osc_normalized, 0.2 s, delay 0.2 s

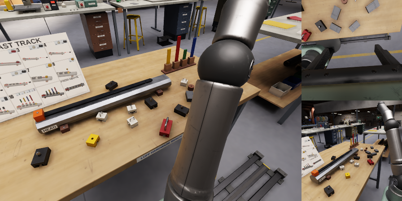R 315 -425 1146, 0 0 -100, 0 -100 0, 110. Base. Head -30 41. Camera 6 109 1329, 66 -37 -66, -49 -87 0

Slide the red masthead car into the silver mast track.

[-0.002, 0.059, 0.003, 0.000, 0.000, 0.000, -0.27, 0.000, 0.000, 0.000, 0.000, 0.000]
